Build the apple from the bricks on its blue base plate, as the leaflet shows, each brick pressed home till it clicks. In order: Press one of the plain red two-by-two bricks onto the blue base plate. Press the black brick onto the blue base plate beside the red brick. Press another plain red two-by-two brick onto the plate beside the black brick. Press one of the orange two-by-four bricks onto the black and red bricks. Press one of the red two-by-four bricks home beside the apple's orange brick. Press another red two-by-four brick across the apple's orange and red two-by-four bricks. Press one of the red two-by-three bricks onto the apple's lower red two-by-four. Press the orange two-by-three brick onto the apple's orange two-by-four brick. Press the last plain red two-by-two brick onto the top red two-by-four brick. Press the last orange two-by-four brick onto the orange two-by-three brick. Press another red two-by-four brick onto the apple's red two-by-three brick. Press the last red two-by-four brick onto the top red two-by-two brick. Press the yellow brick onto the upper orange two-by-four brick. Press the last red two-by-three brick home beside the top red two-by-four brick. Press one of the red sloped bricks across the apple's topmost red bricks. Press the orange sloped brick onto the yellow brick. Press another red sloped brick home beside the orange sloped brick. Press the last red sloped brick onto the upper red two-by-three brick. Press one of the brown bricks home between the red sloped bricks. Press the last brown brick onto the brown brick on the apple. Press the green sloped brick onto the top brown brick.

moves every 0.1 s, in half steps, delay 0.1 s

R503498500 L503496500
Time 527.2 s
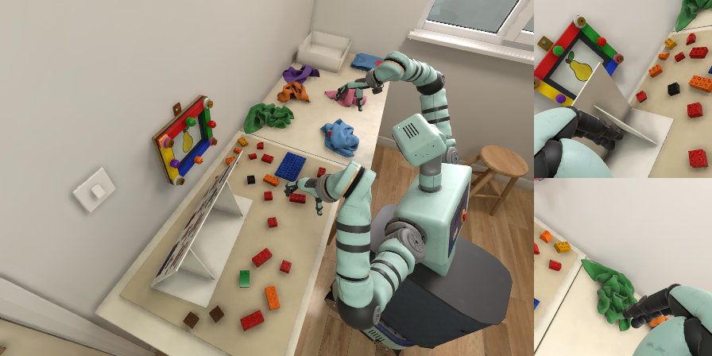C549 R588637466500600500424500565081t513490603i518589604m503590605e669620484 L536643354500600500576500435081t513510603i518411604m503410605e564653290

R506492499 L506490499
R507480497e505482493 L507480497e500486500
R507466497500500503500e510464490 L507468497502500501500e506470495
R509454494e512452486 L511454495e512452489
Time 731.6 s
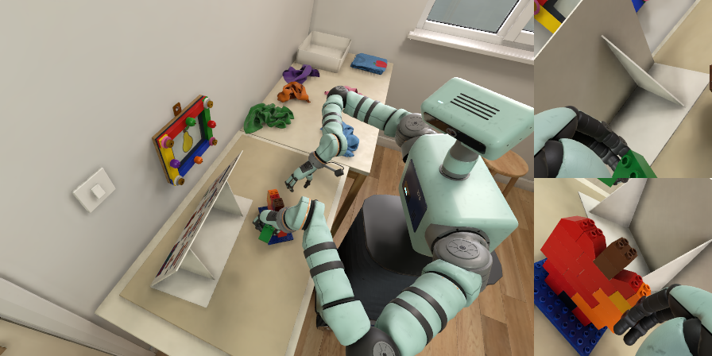C549 R542683398500600500405500470042t513512604i518566605m503566605e582639478 L515669349500600500587500451026t513479604i517441605m503441605e558633266

L540426548501536498500
L541428549500536500500
L541430549500534500500
L541430549500534500500
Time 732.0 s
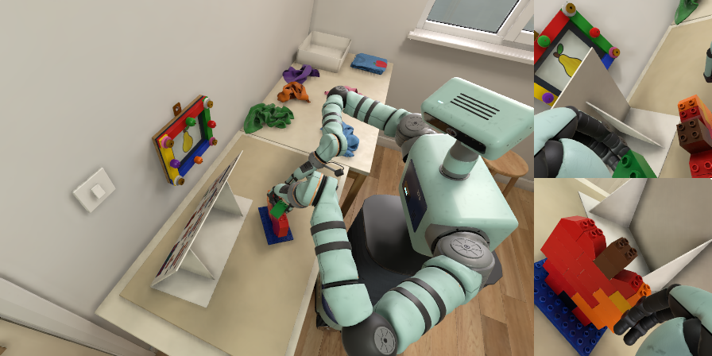C549 R542683398500600500405500470042t513512604i518566605m503566605e582639478 L523653359500600500570500429026t513479604i517441605m503441605e555626272

L541432546501536498500
L541434546501536498500
L540436548500534500500
L539442545500532500500
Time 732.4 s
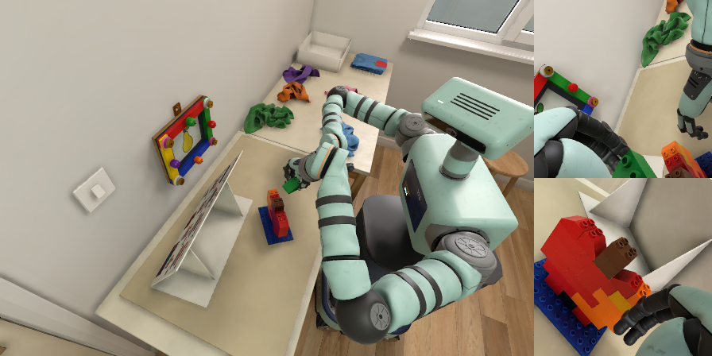C549 R542683398500600500405500470042t513512604i518566605m503566605e582639478 L532639370500600500548500413026t513479604i517441605m503441605e552620281

L532454535500528500500
L523466523500520500500
L512480511
L505492503503502500500
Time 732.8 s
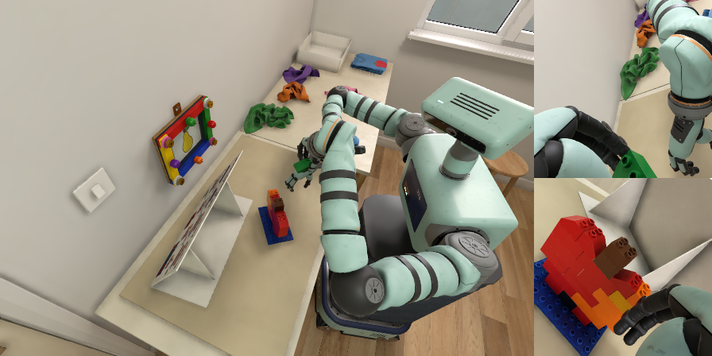C549 R542683399500600500405500470042t513512604i518566605m503566605e582639478 L539629378500600499529499404026t513479604i517441605m503441605e550615289

hold
hold
L501496498
R503484500e504492498 L506484499e506482499
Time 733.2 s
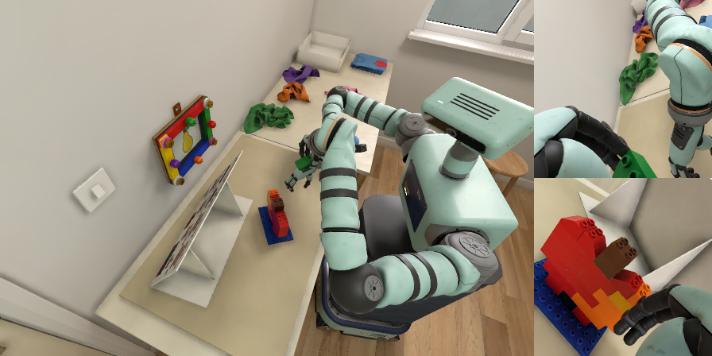C549 R542683398500600500405500470042t513512604i518566605m503566605e582639478 L539628379500600500528500404026t513479604i517441605m503441605e550615290

R503464500e511472498 L508464499499500502500e518454495
R506450499500500503500e515456496 L507450497e523438495
R507448497e515454496 L507448497e521442498
R503456500500500500500e513460495 L503456500e517452500
